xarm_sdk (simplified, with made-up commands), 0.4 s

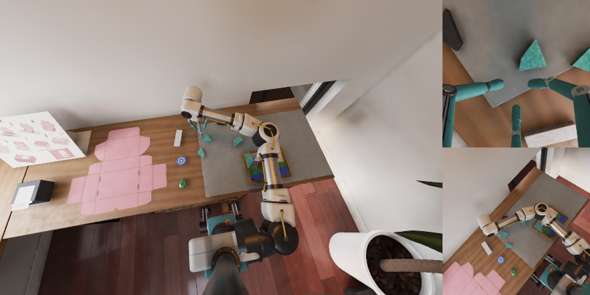R 672 35 911, 0 0 -100, -52 86 0, 44, tips 0 -29 200, 24 14 200, -25 15 200. Base. Camera 179 -13 1724, 39 -7 -92, -17 -99 0
arm.set_servo_cartesian([671.6, 35.3, 911.4, 179.9, 0.1, -148.9])
arm.set_gripper_position(216)
arm.move_thumb(0.0, -28.6, 199.6)
arm.move_index(24.4, 14.0, 199.6)
arm.move_middle(-25.2, 14.7, 199.6)
base.move(0.0, 0.0, 0.0)

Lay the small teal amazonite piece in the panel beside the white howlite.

arm.set_servo_cartesian([672.2, 37.0, 910.8, 179.9, 0.3, -148.8])
arm.set_gripper_position(217)
arm.move_thumb(0.0, -28.0, 199.8)
arm.move_index(24.6, 14.0, 199.5)
arm.move_middle(-24.9, 14.8, 199.0)
base.move(-8.2, -4.7, 0.1)
